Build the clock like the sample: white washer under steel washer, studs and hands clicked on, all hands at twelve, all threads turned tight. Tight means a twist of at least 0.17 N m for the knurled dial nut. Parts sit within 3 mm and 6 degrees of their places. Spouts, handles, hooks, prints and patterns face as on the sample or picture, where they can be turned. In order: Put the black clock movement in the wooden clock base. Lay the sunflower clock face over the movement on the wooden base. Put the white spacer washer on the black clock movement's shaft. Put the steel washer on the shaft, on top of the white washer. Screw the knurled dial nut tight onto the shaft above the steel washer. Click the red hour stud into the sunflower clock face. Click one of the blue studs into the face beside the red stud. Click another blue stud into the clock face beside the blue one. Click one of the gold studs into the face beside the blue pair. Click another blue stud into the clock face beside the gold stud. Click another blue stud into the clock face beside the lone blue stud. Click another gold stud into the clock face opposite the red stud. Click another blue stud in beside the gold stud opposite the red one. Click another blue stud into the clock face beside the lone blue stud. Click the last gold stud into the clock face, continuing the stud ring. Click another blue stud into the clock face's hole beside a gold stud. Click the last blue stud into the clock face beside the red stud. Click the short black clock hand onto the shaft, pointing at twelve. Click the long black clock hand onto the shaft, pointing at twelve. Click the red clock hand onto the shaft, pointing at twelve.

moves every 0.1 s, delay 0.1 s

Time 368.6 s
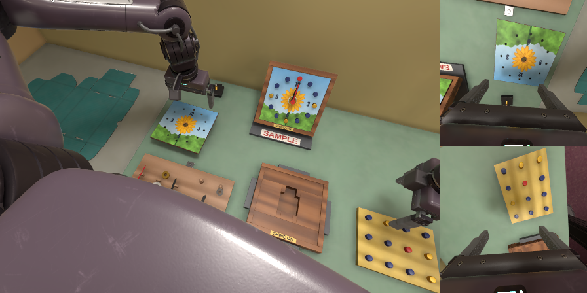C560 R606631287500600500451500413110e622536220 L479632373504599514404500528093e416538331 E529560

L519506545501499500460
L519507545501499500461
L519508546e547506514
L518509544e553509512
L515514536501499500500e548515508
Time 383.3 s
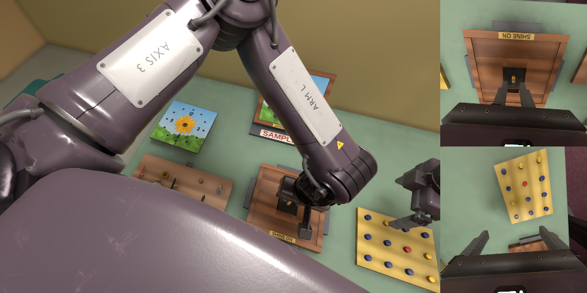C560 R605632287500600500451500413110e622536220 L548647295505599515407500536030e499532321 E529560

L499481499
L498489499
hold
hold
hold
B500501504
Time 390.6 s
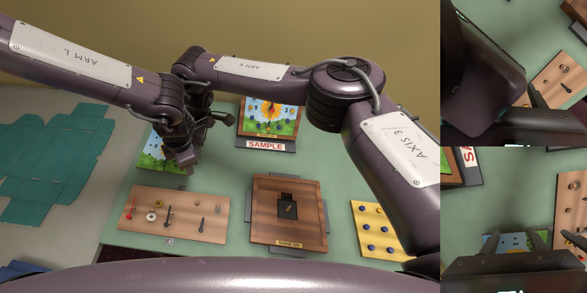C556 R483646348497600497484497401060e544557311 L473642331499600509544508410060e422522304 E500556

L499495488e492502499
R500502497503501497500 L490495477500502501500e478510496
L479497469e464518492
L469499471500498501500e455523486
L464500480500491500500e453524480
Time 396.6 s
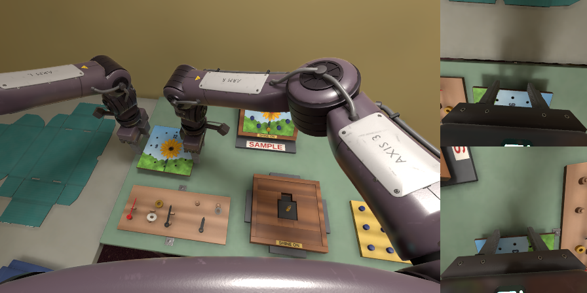C556 R481655348502600499482500402060e537557310 L432655356499600501517500598060e400551299 E500556

hold
R494491500 L509491498
R495483499 L510483497
R498476497 L514476495
R504474493e516481505 L519474491
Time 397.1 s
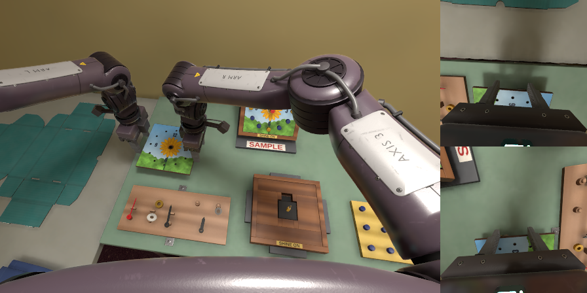C556 R482652347503600499482500402060e538555309 L433652356498600501517500598060e399550298 E500556

R513479488e526479505 L528480486e502491502
R521488484e534486505 L536489482
R525494483501500503500 L540494481
R526498482 L541499480
R525497483 L539498480499500497500
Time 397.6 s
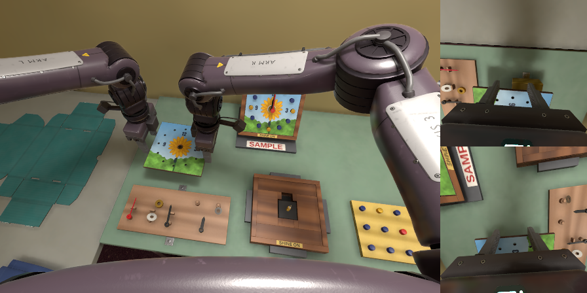C556 R495644340502600500482500402060e557546312 L446644349498600501517500598060e400546299 E500556

R524497483500499503500 L539498479
R525497483 L539498479500500498500
R525497483 L540499480e516501510
R526497483 L540498480
R525498483 L540498480500500497500
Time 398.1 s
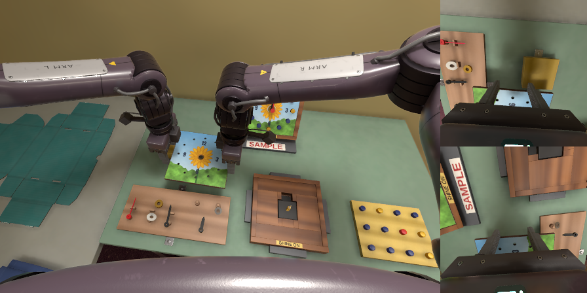C556 R510644332502600500483500401060e572546310 L461644340498600500516500599060e405547302 E500556

R525498483500499503500e530496489 L540499479e521496510
R525497483 L539498480e523491510
R524497483 L539498480
R525498483 L539498480500500497500
R525498483 L539498479
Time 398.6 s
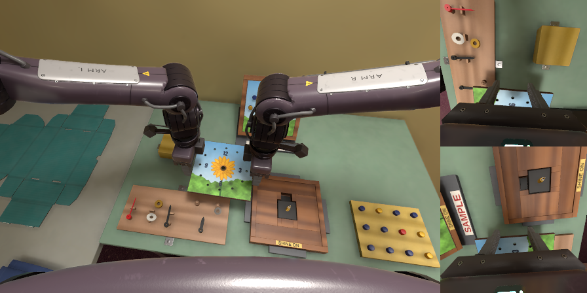C556 R529645322502600500484501401060e593544301 L480644329498600500515501599060e418546308 E500556

R525498483500499502500 L539498480501500497500e526498507
R524498483e528498479 L539498479e530492507
R524497483e527499477 L539498480e530496506
R524497483e530503473 L539498480500500497500
R524499483 L539499479
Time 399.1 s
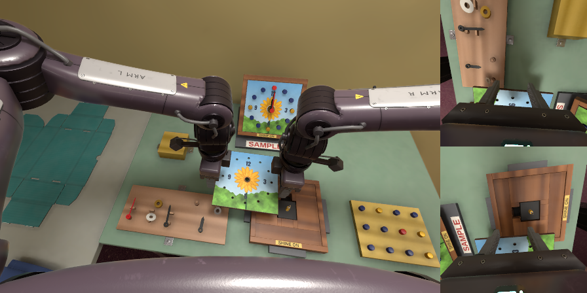C556 R546644312502600500485501401060e609544289 L497644320497600500514501599060e433545312 E500556

R524498483500499503500 L539498480
R524498483 L538498480501500496500
R524498483 L538497480e531496499
R524498483 L538498480501500497500e535493497
R521500484 L536500482e530499497
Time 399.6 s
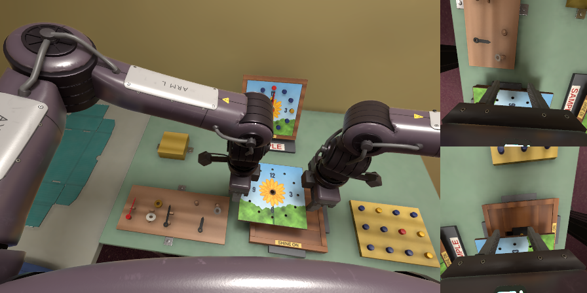C556 R561645304502600501486501401060e620546273 L512644311498600500514501599060e446546312 E500556

R518502486 L532502484e526504496
R509506491 L524505489
R501509495 L515508493
R495505498 L510505496
hold
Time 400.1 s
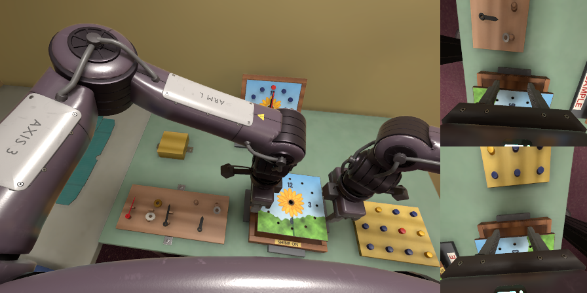C556 R572647298502600501486501401060e625549259 L522647305497600500513501599060e457546311 E500556

hold
R493498499
R493499500 L508499497
R493503500 L507503497
R492507500 L506507497
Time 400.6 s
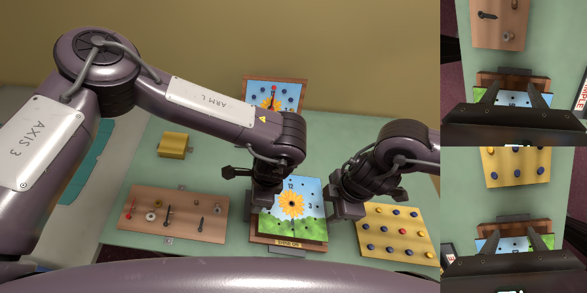C556 R572648298502600501486501401060e626549259 L523647305497600500513500599060e458547311 E500556

R492509500 L506509498
R493510500 L507510498
R493509500 L507509497
R493508500 L507508497
R492507500 L507507497
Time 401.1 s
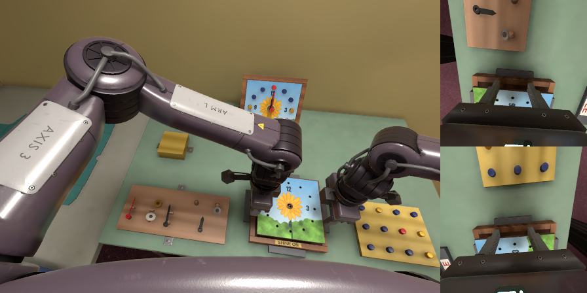C556 R572654298502600501487501401060e625551261 L523654305497600500513501599060e459551310 E500556

R492506500 L507506498
R492505500 L507505498
R493504500 L507504497
R493503500 L507503497
R492502500 L507502497
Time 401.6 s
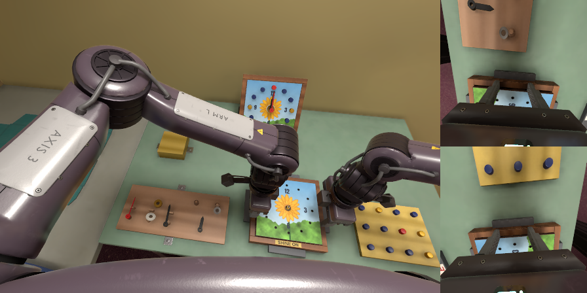C556 R572658298502600501486501401060e624551263 L523657305497600500513501599060e460553310 E500556

R492502500 L507501497
R492503500 L507501498
hold
hold
R492501500 L507499498
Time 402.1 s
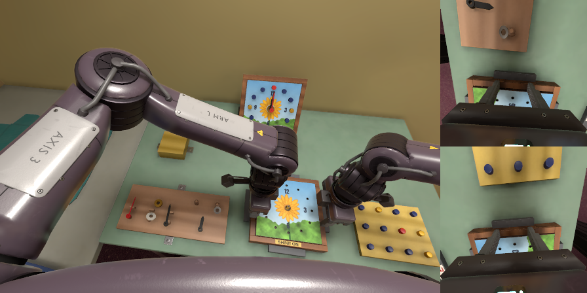C556 R572658299502600500487501401060e624552264 L523658305498600500513500599060e460554311 E500556

R492498500 L506496498
R491497500 L506495498
hold
R492499499 L506499497
R492501499 L507501497
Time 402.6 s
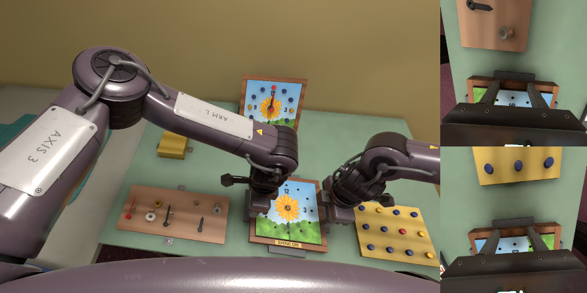C556 R572658298502600500486500401060e624551263 L523657305497600500513500599060e460553310 E500556

L507501497
hold
hold
R495501499 L504499497
R498500499 L502498498
R501500499 L499498498
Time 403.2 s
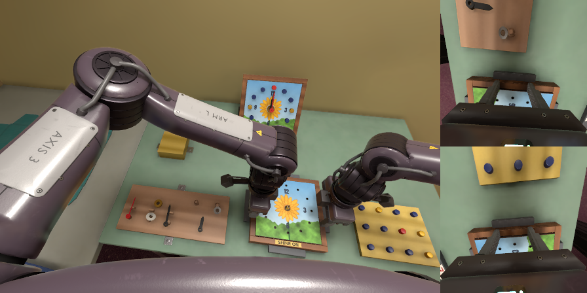C556 R572658298501600500487500401060e625552262 L523658305498600500513500599060e459553310 E500556

R503499498500500501500 L497498499
R504497498 L496496500
R503494499 L495493500
R502486499 L495486499
R501477499 L496478499e495485502
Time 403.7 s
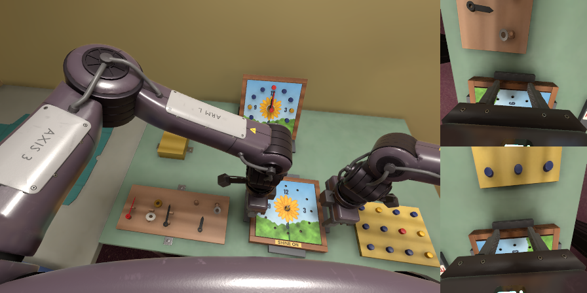C556 R574656298500600500487500401060e626551258 L521656305500600500514500599060e455551311 E500556

R500470498e503496489 L497471499e495481501
R500468498 L498468499e495482500
R500471499 L498471499e494484500
R500477500 L499477500
R499487499 L499488499
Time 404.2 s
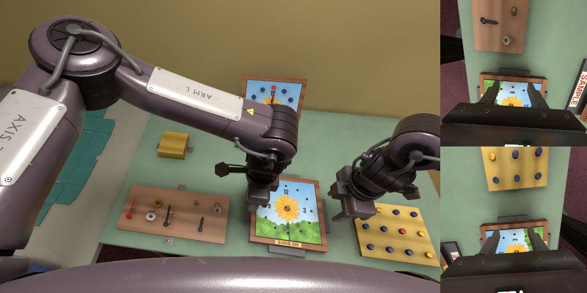C556 R574641298500600500487500401060e627550252 L520640305500600501514499599060e452542312 E500556

L499496499
hold
hold
hold
hold
R498499499
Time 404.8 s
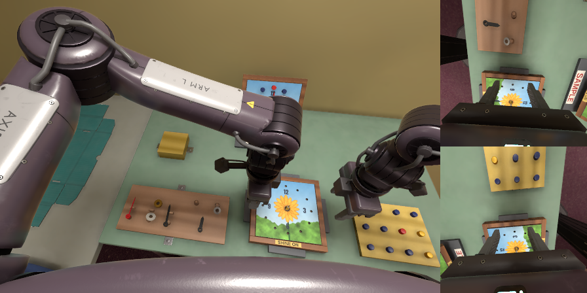C556 R574639298500600500487500401060e627549252 L520639305500600500514500599060e452542311 E500556

R497499499
R497500499
hold
hold
hold
B497498493
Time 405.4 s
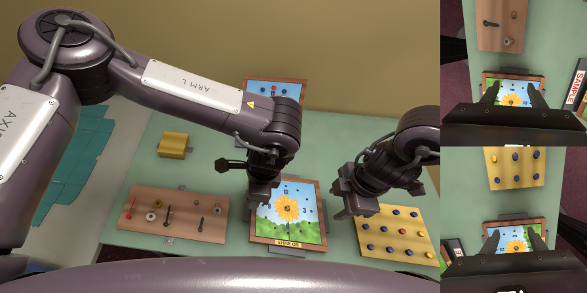C556 R574639298500600500487500401060e627549253 L520639305500600500514500599060e452542311 E500556

B490494478
B482489460
B477485447
B475484443
L501499498 B476485447
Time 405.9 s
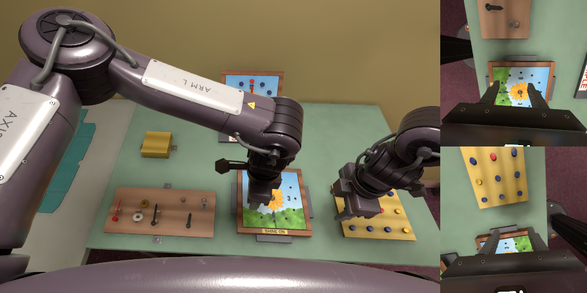C556 R574639297500600500487500401060e629549247 L521638304500600500514500599060e456542310 E500556

B481488459
B490493476
hold
hold
hold
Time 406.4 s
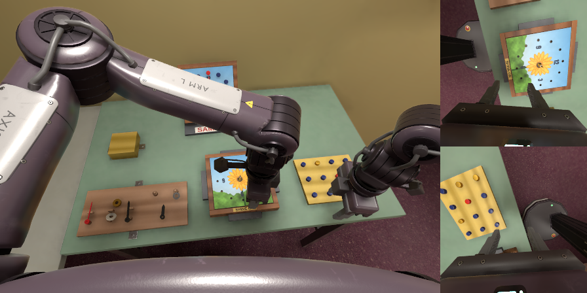C556 R573639299500600500487500401060e626549255 L520639306500600501514499599060e451542312 E500556

hold
hold
hold
hold
R498499501
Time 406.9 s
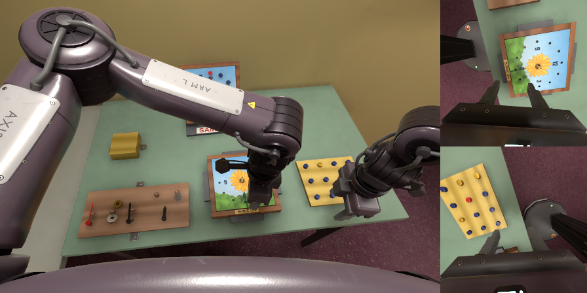C556 R574639298499600500487500401060e627549253 L521638305500600501514499599060e452542312 E500556

hold
hold
L489500498500500500474
L477501497500501500500
L465502497499505500500
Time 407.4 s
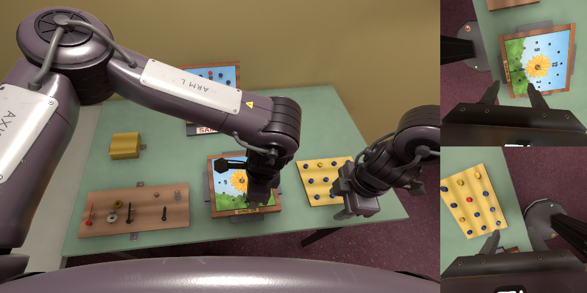C556 R574639298500600500487500401060e627549253 L517639305500600500514500599060e448542312 E500556

L458503497497510501500
L453504496494517501500
L450504495492524501500e460492496
L448503494491527500500e460490493
L448503494491528499500e463491490
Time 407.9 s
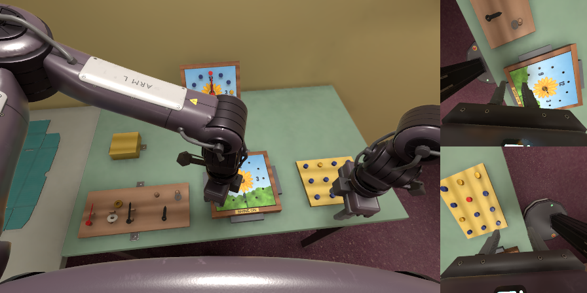C556 R574639298500600500487500401060e628549253 L496641303498600493539508592034e431540311 E500556

L448504494491528499500
L448503494490528498500
L448503495490527497500
L448504495490527496500
L448503495489527495500
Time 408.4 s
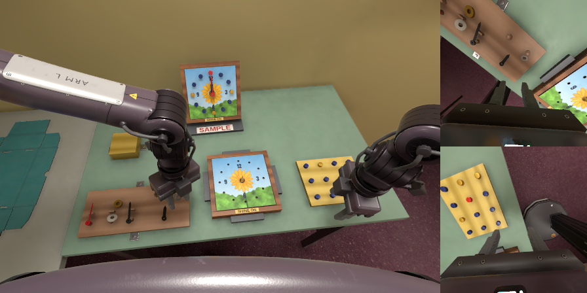C556 R574639298500600500487500401060e628549252 L468643301494597477580519557034e411535304 E500556

L448503495489527494500e474502485
L448503495489527493500
L448504494489526493500
L449504495489526492500
L451505495489524492500
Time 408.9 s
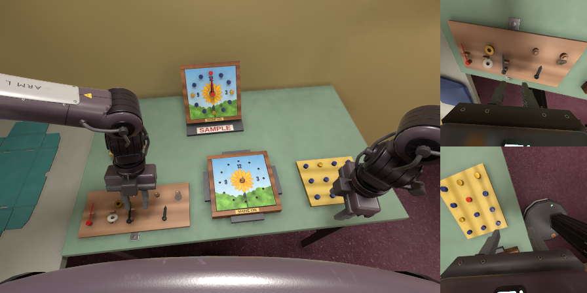C556 R574639298500600500487500401060e628549252 L439645298489591461599515507034e397535296 E500556

L460513496493515494500e489510493
L470520498e490517495
L483522498e496516500
L495520499e502517504
L500512499
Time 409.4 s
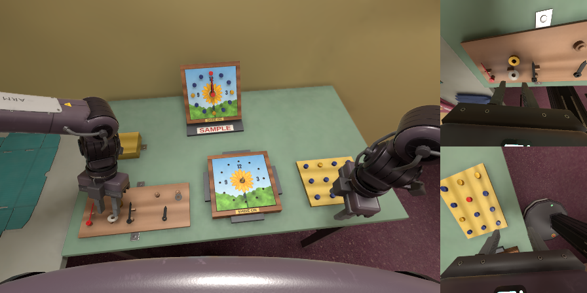C556 R574639298500600500487500401060e628549253 L420653297487588454598506483034e391540292 E500556

hold
hold
hold
hold
hold
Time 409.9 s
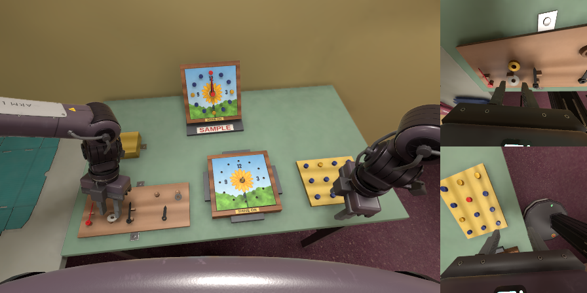C556 R574639298500600500487500401060e628549252 L420656297487588454598506483034e391543293 E500556

hold
L501500499
L501500499500501500500
hold
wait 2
L498504497
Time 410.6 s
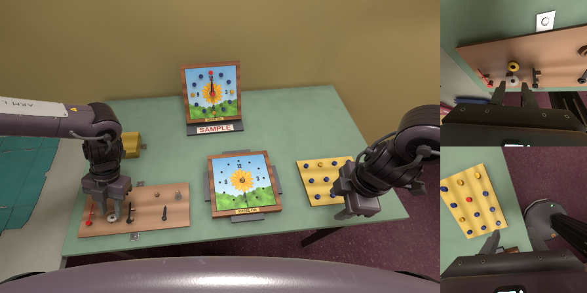C556 R574639298500600500487500401060e628549252 L420656297486588454598506482034e391543293 E500556

L497509494e498511499
L497510494e496512498
L497508495e497510498
hold
hold
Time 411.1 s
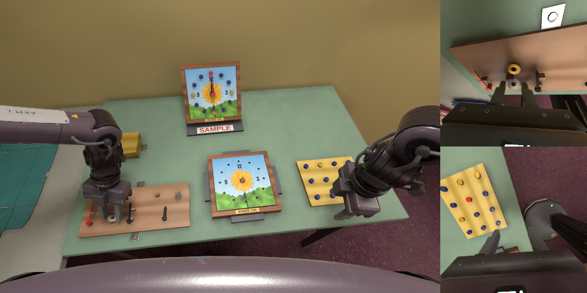C556 R574639298500600500487500401060e628549253 L419660295486588454598506482034e390547292 E500556

hold
L500500499
L500500499500499500488
hold
L500499499500500500500
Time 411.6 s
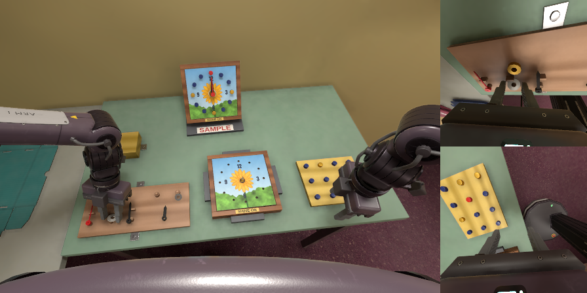C556 R574639298500600500487500401060e628549252 L419661295487588454598506483034e390547292 E500556

hold
hold
hold
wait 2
L500489501
L501478504
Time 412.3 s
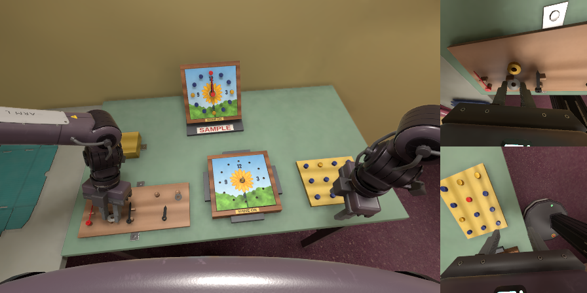C556 R574639298500600500487500401060e628549252 L419660295486588454598506483026e389546291 E500556

L505469506
L512465508501499500500
L526471511504498500500
L539482513507497500500
L546491513508496500500e520495517
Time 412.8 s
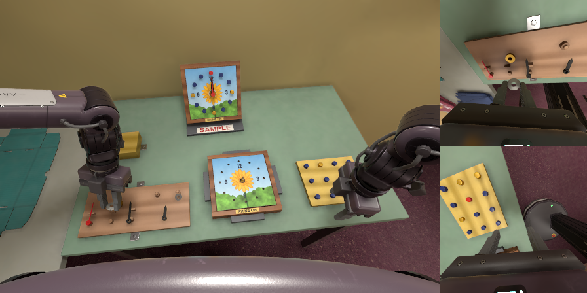C556 R574639298500600500487500401060e628549253 L426645300488589457599506485026e389540290 E500556

L549497512508496499500
L550499513508496499500
L550499512509496499500
L549498512509496498500
L549498512509496498500
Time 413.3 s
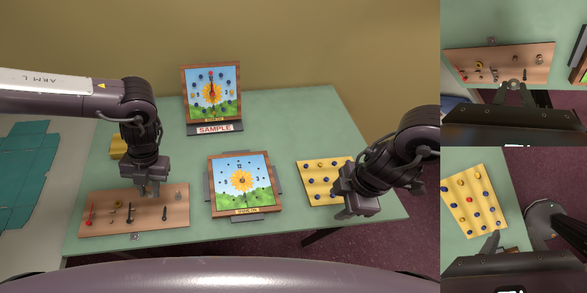C556 R574639298500600500487500401060e628549252 L453643307490595470599508493026e401540300 E500556

L549499512508495498500e534501517
L549499513508495498500
L549498513509496498500
L548498512509496498500
L548498512508496498500
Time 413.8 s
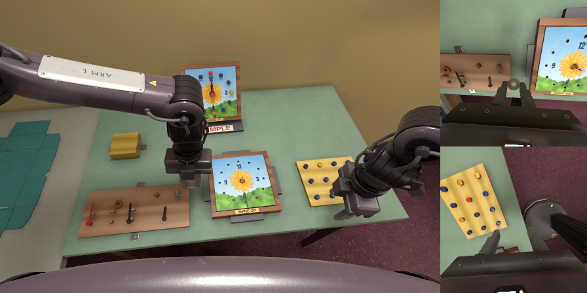C556 R574640298500600500487500401060e628549252 L481642314495599485600505503026e419541309 E500556

L549498513508496498500
L548498512508496498500
L545499511506497498500
L538505509504498498500e537503500
L528511506e531507499
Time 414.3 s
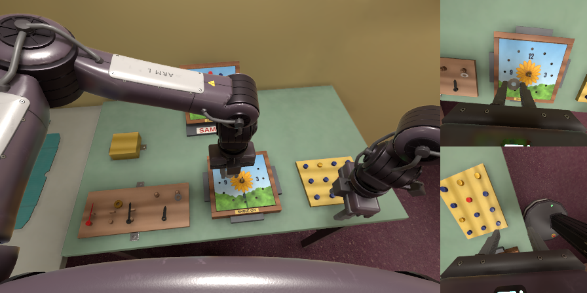C556 R574640298500600500487500401060e627549253 L507642321499600499599501510026e441544312 E500556

L515514503
L504515501
L498510499
L498502499
hold
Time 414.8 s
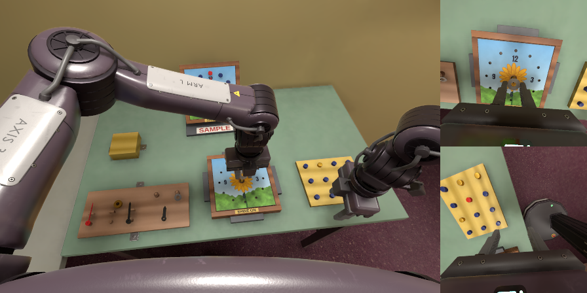C556 R574639298500600500487500401060e627549253 L516649323500600500599500511026e449548312 E500556

hold
hold
hold
L498499499
hold
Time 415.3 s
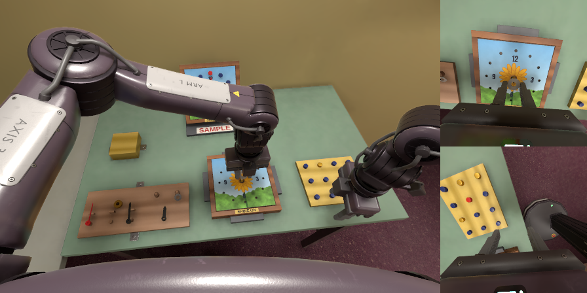C556 R574639298500600500487500401060e627549253 L515649323500600500599500511026e449548312 E500556

hold
hold
L499503498
L499508497
L499511498
L499510499
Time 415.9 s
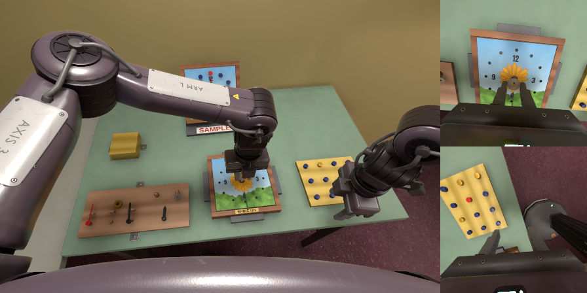C556 R574639298500600500487500401060e627549253 L515652323500600500599500511026e450550312 E500556

L499509498
L499507498
L499506499
L499505499
L499504499
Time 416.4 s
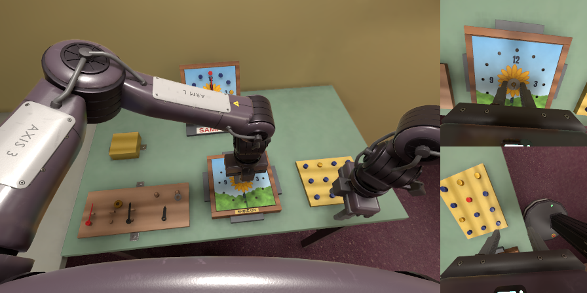C556 R574639298500600500487500401060e627549253 L515656323500600500599500511026e450552312 E500556

L499503499
L499503499
L499502499
hold
hold
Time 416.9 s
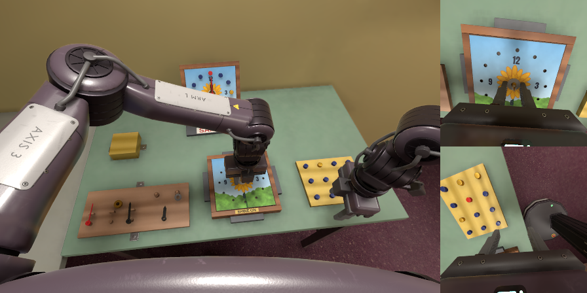C556 R574639298500600500487500401060e627549253 L515657323500600500599500511026e451553312 E500556

L499499499500500500510
hold
hold
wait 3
L499488499
L497475499
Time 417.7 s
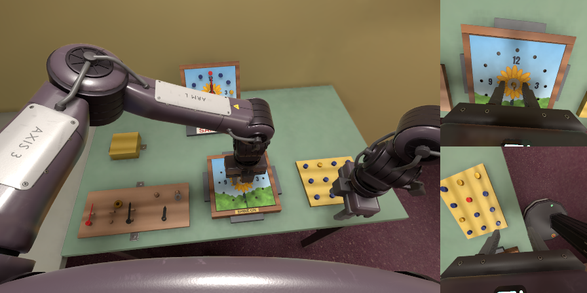C556 R574639298500600500487500401060e627549253 L515657323500600500599500511036e450552312 E500556

L486469496503498501500
L474470492507495503500
L460481489509493503500e471483500
L450495486510492503500e468488498
L446502485510492503500
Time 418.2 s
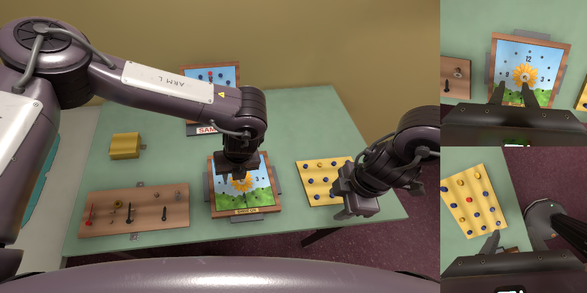C556 R574640298500600500487500401060e627550253 L502644320496599511598502519036e436543312 E500556

L446502485510493503500
L447502485510493503500
L448505485510493502500
L455512487509494502500
L465519490506496502500
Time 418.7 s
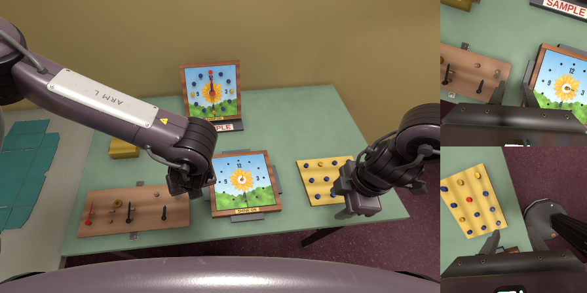C556 R574638298500600500487500401060e628549252 L476645313490596528595501532036e422541310 E500556

L480522494503498501500
L493521497e501511501
L498513499
hold
hold
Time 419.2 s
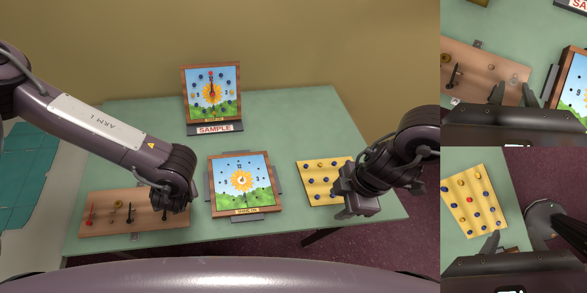C556 R574639298500600500487500401060e628549252 L466656310487594533593501536036e419548309 E500556

hold
L499500499500500500496
L500500499
hold
hold
hold
